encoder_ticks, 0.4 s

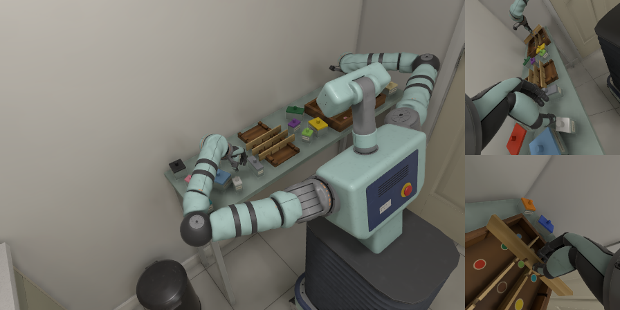R joints 94 95 -81 102 108 -117 152, 511 -497 109, 1 1 -100, 10 -99 -1, 1, tips 13 32 104, 20 45 105, 6 45 105. L joints 52 94 -23 125 137 -73 -3, 426 235 142, 0 0 -100, -36 93 0, 26, tips 12 -20 105, 20 -59 105, 5 -58 106. Torso joints 153. Base. Camera -304 648 978, 65 -35 -68, -57 -81 -13
3117,3132,1122,3210,3275,717,3773,1,13,32,104,20,45,105,6,45,105,2639,3120,1791,3468,3605,1215,2019,26,12,-20,105,20,-59,105,5,-58,106,153,0,0,2048

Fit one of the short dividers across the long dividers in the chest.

3086,3114,1115,3086,3256,742,3757,0,14,41,101,19,41,104,5,40,102,2639,3121,1791,3468,3605,1215,2018,25,12,-20,105,20,-59,105,5,-58,106,153,0,0,2048
